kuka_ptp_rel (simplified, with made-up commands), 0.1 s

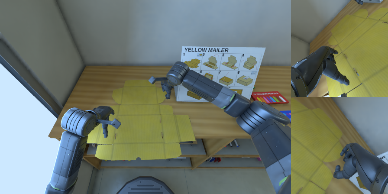R joints 64 28 -67 88 43 -78 43, 556 -112 56, -12 -8 -99, 98 17 -13, 24, tips 16 20 106, 16 76 112, 6 44 73, -10 40 66, -21 39 59. L joints 7 13 -14 135 7 -100 15, 375 168 54, 0 0 -100, -99 10 0, 72, tips 15 12 123, 15 -106 124, 6 -43 74, -10 -40 66, -21 -39 59. Torso joints 303. Base. Head 0 47. Camera 87 -1 571, 66 0 -75, 0 -100 0

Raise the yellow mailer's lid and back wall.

R: PTP_REL {A1 1.21, A2 -2.74, A3 0.39, A4 -7.23, A5 2.11, A6 3.06, A7 -5.04}
R: GRIP(22.1)
R: SET_thumb({thumb_x -0.7, thumb_y -3.3, thumb_z 1.4})
R: SET_index({index_x -0.4, index_y 2.7, index_z -0.8})
L: PTP_REL {A1 0.86, A2 -0.36, A3 -5.59, A4 0.04, A5 -4.05, A6 -1.49, A7 4.91}
